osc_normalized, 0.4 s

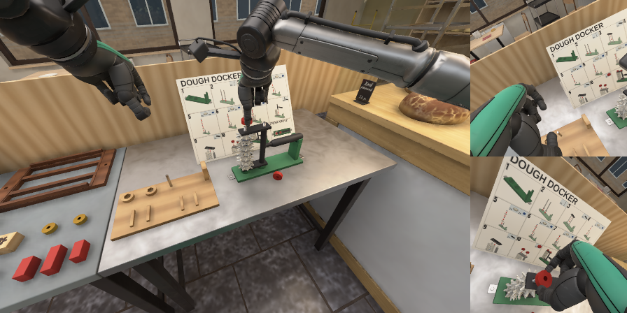R 624 63 209, 0 0 -100, 99 17 0, 14, tips 15 27 124, 15 67 125, 6 45 63, -10 43 56, -22 42 51. L 496 244 281, 13 -23 -96, -87 -50 0, 25, tips 16 -19 106, 16 -75 108, 7 -44 74, -10 -40 66, -21 -40 59. Base. Head 10 24. Camera 212 16 419, 75 16 -64, 17 -98 -5

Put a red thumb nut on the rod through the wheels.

[-0.010, 0.025, -0.022, 0.000, 0.000, 0.000, 1.00, 0.000, 0.000, 0.000, 0.000, 0.000, 0.000, 0.000, 0.000, 0.000, 0.000, 0.000, 0.000, 0.000, 0.000, 0.000, 0.000, 0.000, 0.000, 0.000, 0.000, 0.000, 0.48, 0.000, 0.000, 0.000, 0.000, 0.000, 0.000, 0.000, 0.000, 0.000, 0.000, 0.000, 0.000, 0.000, 0.000, 0.000, 0.000, 0.000, 0.000, 0.000, 0.000]
